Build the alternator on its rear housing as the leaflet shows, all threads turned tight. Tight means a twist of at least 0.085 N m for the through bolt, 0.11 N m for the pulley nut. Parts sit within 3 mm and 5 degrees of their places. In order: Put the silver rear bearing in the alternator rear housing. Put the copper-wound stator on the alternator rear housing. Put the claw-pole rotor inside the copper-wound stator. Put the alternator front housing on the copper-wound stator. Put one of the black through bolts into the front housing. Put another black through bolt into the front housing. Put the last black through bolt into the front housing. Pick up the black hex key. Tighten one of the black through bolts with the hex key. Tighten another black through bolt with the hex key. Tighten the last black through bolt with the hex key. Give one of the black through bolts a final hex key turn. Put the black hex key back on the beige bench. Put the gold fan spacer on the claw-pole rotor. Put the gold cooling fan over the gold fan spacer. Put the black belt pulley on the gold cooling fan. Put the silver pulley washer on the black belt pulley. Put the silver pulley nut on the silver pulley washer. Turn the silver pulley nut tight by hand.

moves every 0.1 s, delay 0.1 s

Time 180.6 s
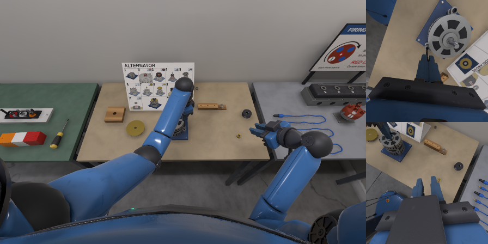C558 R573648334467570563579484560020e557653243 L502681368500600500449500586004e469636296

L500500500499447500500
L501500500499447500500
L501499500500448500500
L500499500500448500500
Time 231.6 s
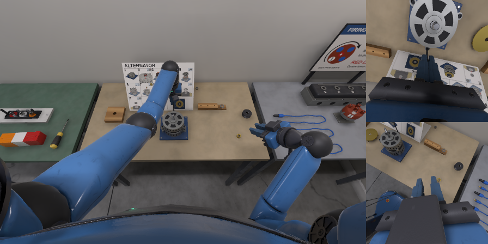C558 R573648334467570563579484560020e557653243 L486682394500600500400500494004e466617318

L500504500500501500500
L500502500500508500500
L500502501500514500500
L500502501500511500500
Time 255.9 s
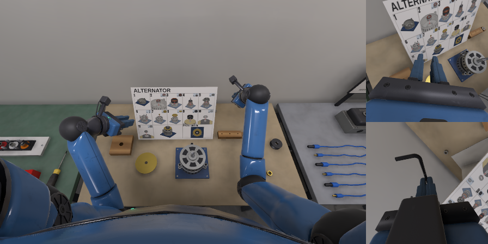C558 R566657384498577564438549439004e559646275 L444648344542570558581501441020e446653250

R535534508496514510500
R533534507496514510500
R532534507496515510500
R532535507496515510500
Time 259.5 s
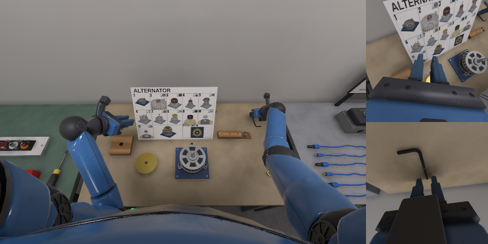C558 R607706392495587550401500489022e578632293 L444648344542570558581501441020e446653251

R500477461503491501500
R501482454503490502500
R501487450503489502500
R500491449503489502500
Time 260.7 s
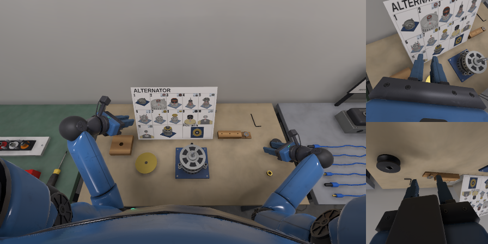C558 R607692330466578553415499447044e566652248 L444648344542570558581501441020e446653251

R500511453503490501500
R501515461502491501500
R500516475501494501500
R500513490
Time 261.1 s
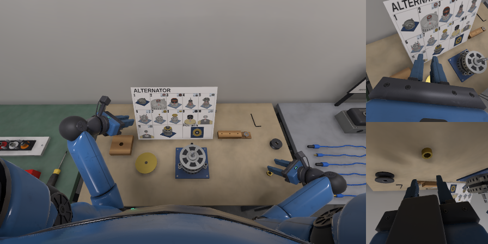C558 R607697310457575551423500436044e562653243 L444648344542570558581501441020e446653251

R501508498500499500500
R501503500
hold
hold
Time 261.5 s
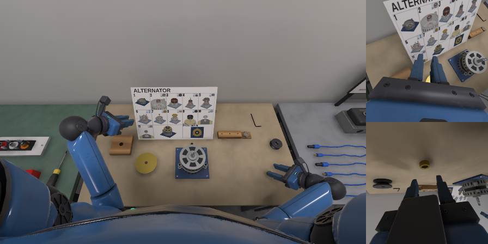C558 R607701307456574550425500434044e561653242 L444648344542570558581501441020e446653251

R500510500
R499519500
R499517500
R500511500
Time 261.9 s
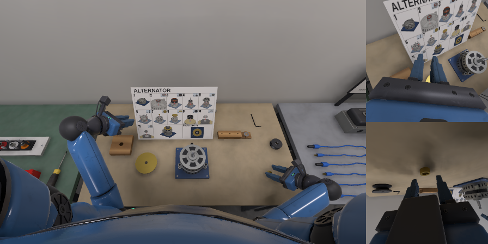C558 R607706307456574550425500434044e562653243 L444648344542570558581501441020e446653251

R501507500
R500506500
R500504500
hold
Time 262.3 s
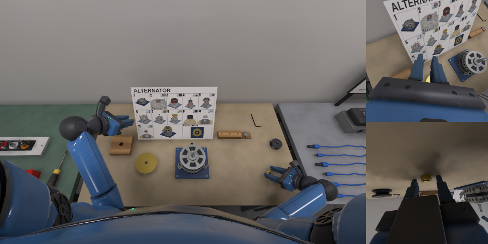C558 R607709307456574550425500434044e562653243 L444648344542570558581501441020e446653251

hold
R500500500500500500460
R500500500500500500460
R500499500500500500460
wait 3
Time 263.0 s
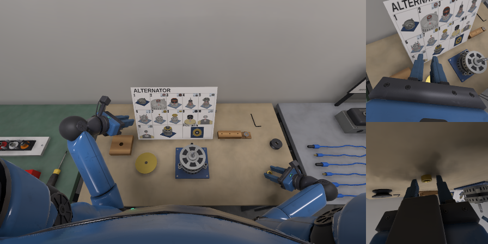C558 R607709307456574550425500434044e562653243 L444648344542570558581501441020e446653251

hold
R500500499500500500464
hold
hold
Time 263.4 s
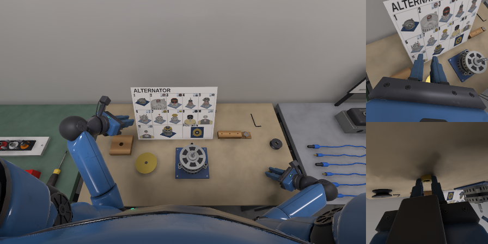C558 R607709307456574550425500434023e562653243 L444648344542570558581501441020e446653251

hold
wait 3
R500490504
R500480511500499500500
R501474523500498500500
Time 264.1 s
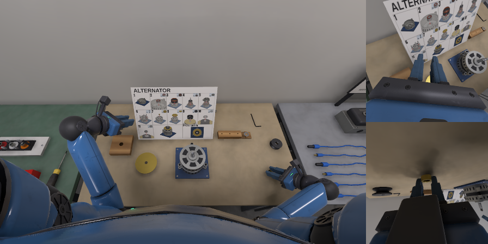C558 R607706308456574550425500434023e562653243 L444648344542570558581501441020e446653251

R500470534500497500500
R492468536500497500500
R483467534500497500500
R473468528501497500500
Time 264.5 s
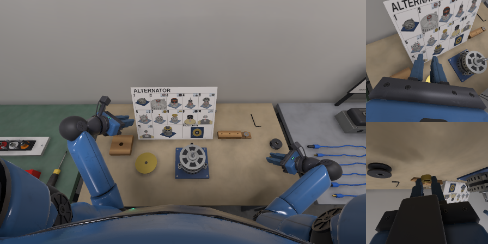C558 R605693322454575548428500431023e567652247 L444648344542570558581501441020e446653251

R465469521501497501500
R459472513501497501500
R456475509
R454478505500498501500
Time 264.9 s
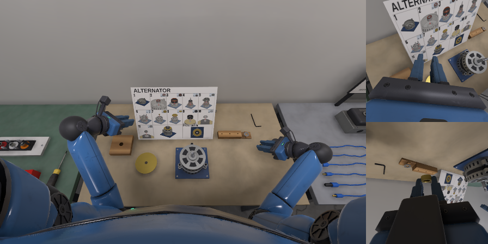C558 R589680331452575546431500428023e564652248 L444648344542570558581501441020e446653251

R453480502500497501500
R452482499500497500500
R451484497500498500500
R451486495501498501500
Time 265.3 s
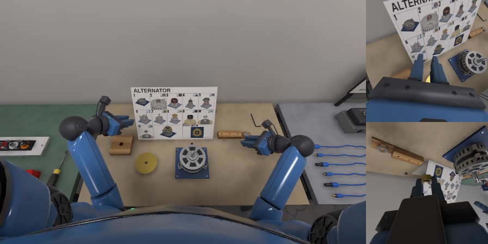C558 R565671331451575544434500425023e555653240 L444648344542570558581501441020e446653251

R450487494501498501500
R450488493500498501500
R450490491
R451493490500499500500
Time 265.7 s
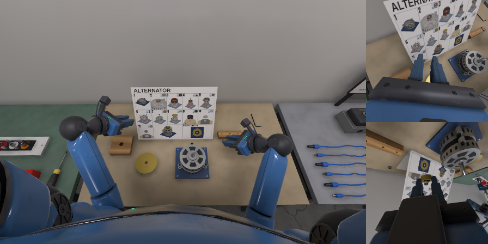C558 R542666328449575543435500424023e553653232 L444648344542570558581501441020e446653251

R451494490501498500500
R450496489
R451499488500499501500
R456504488
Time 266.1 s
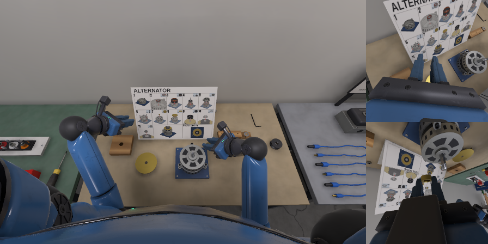C558 R523664324449575542437501423023e555652226 L444648344542570558581501441020e446653251

R464509489
R479510494
R493508498
R499505500
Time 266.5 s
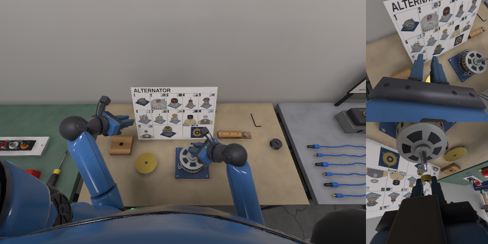C558 R510667320448574542437500422023e559652223 L444648344542570558581501441020e446653251

R500502500
R500501500
hold
hold
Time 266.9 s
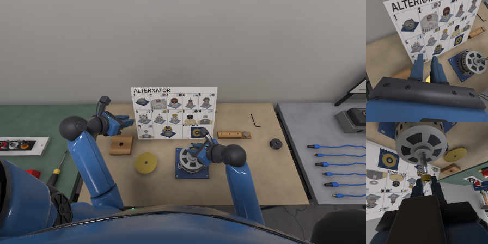C558 R510668320448574542437500422023e559652223 L444648344542570558581501441020e446653251

hold
R500501501
R501503501
R501507500
R500510500
